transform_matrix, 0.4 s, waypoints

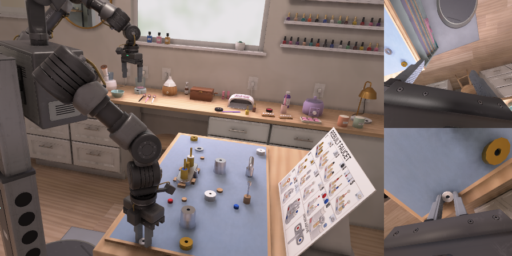R 3 -690 21, 0 0 -100, 10 -99 0, 25. L 456 -20 299, 0 0 -100, 0 100 0, 110. Base. Camera -414 -1221 619, 69 62 -36, 69 -72 6
right matrix: 0.995 0.104 0.001 0.003 0.104 -0.995 -0.001 -0.690 0.001 0.001 -1.000 0.021; gripper: 0.025
left matrix: -1.000 0.000 -0.001 0.456 0.000 1.000 0.001 -0.020 0.001 0.001 -1.000 0.299; gripper: 0.110
base: 0.000 0.000 0.000

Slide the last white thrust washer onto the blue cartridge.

right matrix: 0.995 0.104 0.001 0.011 0.104 -0.995 -0.001 -0.686 0.001 0.001 -1.000 0.036; gripper: 0.020
